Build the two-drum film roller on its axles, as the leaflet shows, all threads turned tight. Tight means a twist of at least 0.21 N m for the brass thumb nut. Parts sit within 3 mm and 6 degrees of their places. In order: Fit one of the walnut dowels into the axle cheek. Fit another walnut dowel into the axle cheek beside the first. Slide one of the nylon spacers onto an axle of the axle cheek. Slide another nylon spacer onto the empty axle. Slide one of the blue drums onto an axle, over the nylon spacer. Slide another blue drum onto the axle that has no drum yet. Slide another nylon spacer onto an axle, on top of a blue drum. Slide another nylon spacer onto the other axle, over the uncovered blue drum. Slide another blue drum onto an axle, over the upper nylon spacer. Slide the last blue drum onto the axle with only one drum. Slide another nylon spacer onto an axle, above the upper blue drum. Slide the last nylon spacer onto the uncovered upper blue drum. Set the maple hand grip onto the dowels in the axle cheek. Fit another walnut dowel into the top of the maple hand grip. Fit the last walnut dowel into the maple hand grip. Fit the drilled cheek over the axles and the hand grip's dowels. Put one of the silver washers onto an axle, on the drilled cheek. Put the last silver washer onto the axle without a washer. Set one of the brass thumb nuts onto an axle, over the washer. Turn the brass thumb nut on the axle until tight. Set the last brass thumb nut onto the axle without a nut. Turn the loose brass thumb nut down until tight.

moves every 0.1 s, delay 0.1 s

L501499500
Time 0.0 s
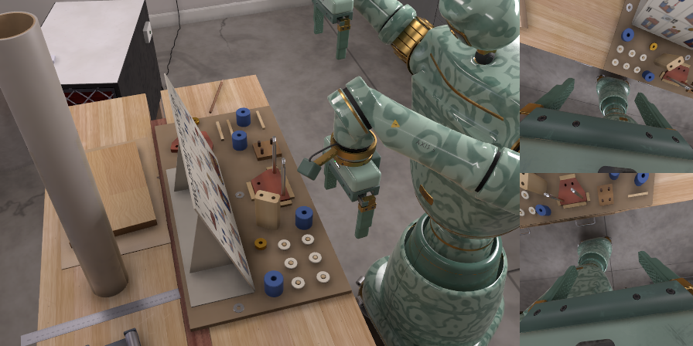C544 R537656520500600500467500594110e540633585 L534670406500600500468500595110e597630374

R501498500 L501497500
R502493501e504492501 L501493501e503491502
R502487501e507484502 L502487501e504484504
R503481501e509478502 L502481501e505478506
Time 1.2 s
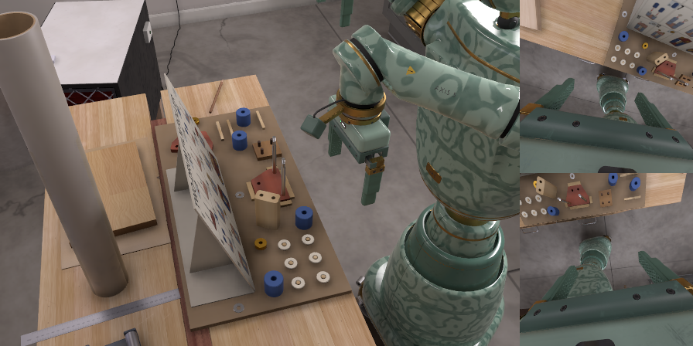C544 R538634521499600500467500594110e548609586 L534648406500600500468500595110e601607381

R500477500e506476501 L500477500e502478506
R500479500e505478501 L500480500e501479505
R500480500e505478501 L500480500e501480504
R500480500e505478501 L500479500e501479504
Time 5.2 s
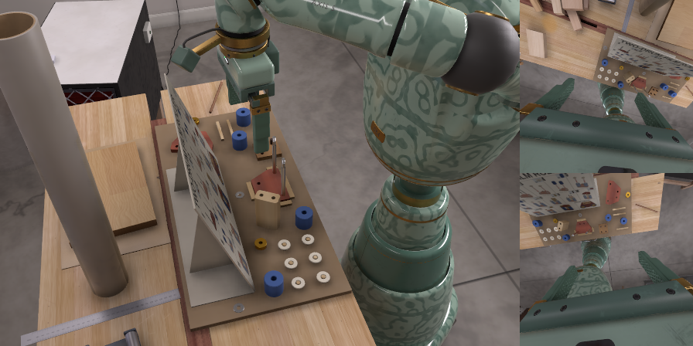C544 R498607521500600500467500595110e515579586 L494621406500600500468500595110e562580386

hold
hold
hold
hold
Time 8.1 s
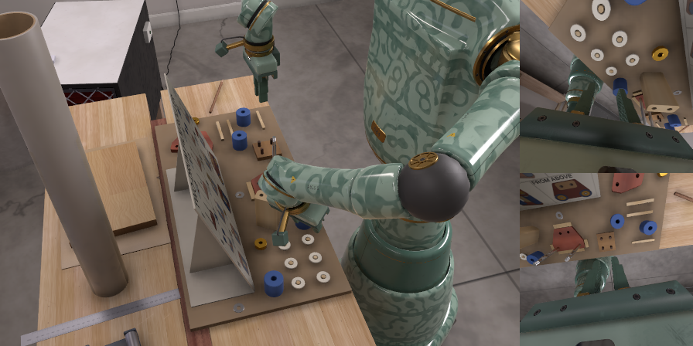C544 R497690515500600500467500595020e500620586 L522714435525591533418501558039e556627376

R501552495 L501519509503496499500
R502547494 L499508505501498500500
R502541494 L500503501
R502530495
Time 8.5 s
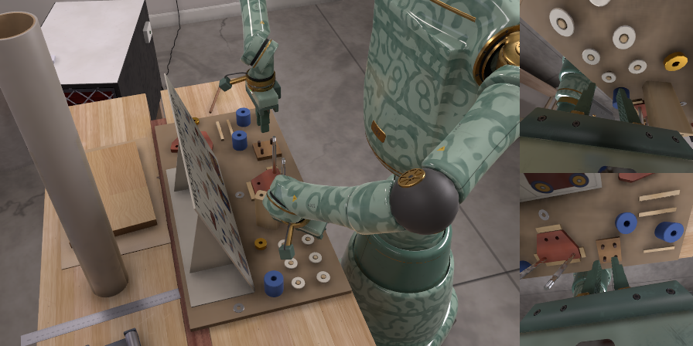C544 R498714512500600500468500595020e498634579 L523723440524589539415500552039e555634378

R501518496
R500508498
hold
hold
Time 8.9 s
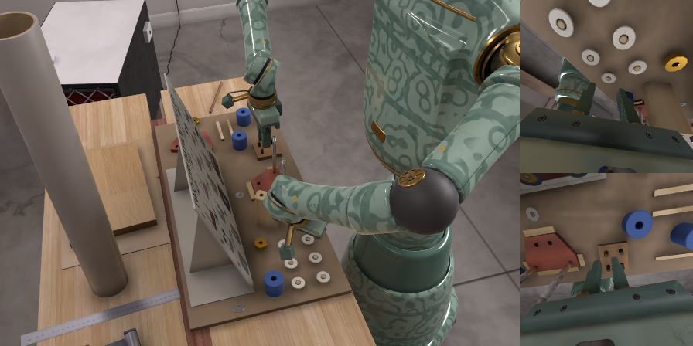C544 R498721511500600500468500595020e498637577 L523723439524589539415500552039e555634378

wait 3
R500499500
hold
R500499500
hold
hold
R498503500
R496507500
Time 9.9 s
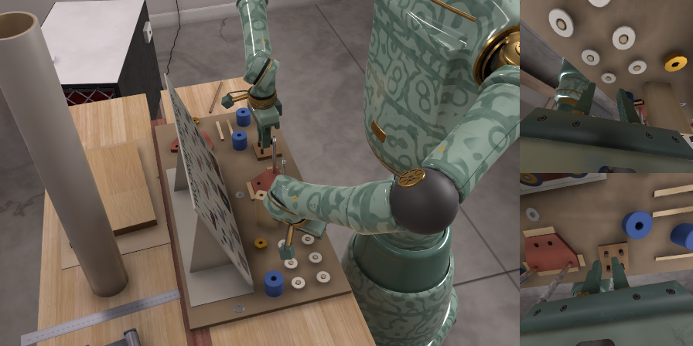C544 R498721511500600500468500595020e498637577 L523723439524589539415500552039e555634378

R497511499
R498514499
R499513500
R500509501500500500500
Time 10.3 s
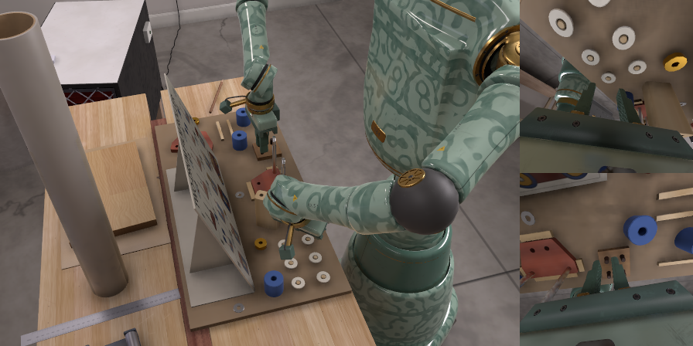C544 R496725511500600500467500595020e498639576 L523723439524589539415500552039e555634378

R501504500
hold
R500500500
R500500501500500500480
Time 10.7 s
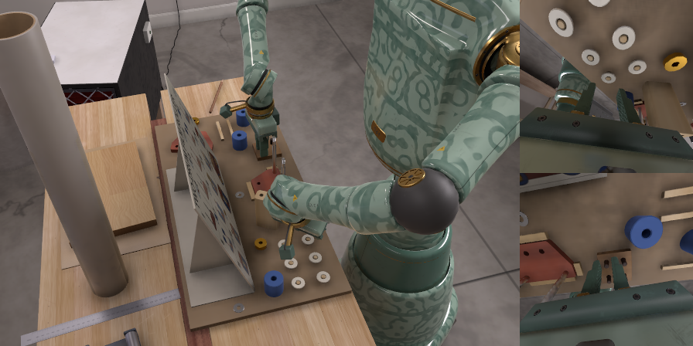C544 R496728511500600500468500595020e498640575 L523723439524589539415500552039e555634378

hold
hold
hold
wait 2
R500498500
